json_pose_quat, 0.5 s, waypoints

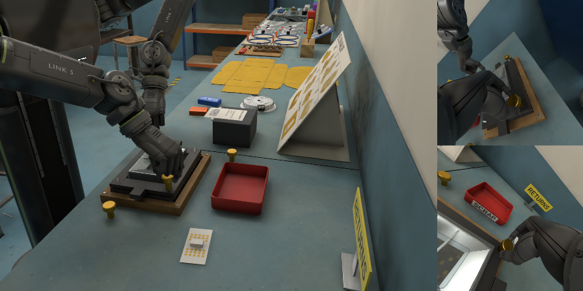R 541 -125 76, -1 0 -100, 98 18 -1, 11, tips 14 23 104, 12 56 105, 6 37 53, -8 34 48, -18 34 43. L 382 11 77, 0 0 -100, -44 90 0, 12, tips 11 -21 105, 13 -53 105, 5 -38 53, -8 -34 48, -18 -35 44. Base. Camera 929 -600 473, -43 77 -47, 87 49 -1
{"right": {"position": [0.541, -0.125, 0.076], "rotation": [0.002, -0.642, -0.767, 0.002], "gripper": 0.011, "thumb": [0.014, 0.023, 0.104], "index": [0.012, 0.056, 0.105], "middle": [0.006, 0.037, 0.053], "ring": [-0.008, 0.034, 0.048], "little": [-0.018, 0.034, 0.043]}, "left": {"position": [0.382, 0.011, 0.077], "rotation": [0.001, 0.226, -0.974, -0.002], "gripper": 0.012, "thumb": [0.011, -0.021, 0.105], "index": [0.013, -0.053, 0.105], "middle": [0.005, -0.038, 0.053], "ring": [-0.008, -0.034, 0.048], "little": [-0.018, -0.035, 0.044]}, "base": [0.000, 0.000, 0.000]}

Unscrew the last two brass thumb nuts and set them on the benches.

{"right": {"position": [0.541, -0.125, 0.077], "rotation": [-0.001, -0.268, -0.963, 0.002], "gripper": 0.000, "thumb": [0.013, 0.037, 0.100], "index": [0.014, 0.041, 0.101], "middle": [0.006, 0.038, 0.053], "ring": [-0.009, 0.036, 0.047]}, "left": {"position": [0.382, 0.010, 0.078], "rotation": [0.001, 0.609, -0.793, -0.001], "gripper": 0.000, "thumb": [0.016, -0.037, 0.100], "index": [0.015, -0.038, 0.100], "middle": [0.005, -0.037, 0.054]}}
